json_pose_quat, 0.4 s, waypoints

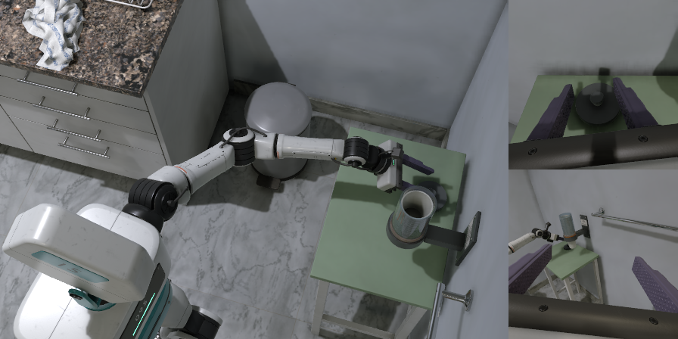R 359 -218 443, 54 81 -21, 76 -58 -28, 128. L 621 663 88, 77 24 -59, 30 -95 0, 62. Base. Camera 563 -213 1782, -21 39 -90, 91 40 -4
{"right": {"position": [0.359, -0.218, 0.443], "rotation": [0.372, -0.731, -0.265, -0.507], "gripper": 0.128}, "left": {"position": [0.621, 0.663, 0.088], "rotation": [0.069, -0.880, -0.137, -0.450], "gripper": 0.062}, "base": [0.000, 0.000, 0.000]}

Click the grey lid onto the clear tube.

{"right": {"position": [0.359, -0.218, 0.442]}, "left": {"position": [0.639, 0.667, 0.033]}}
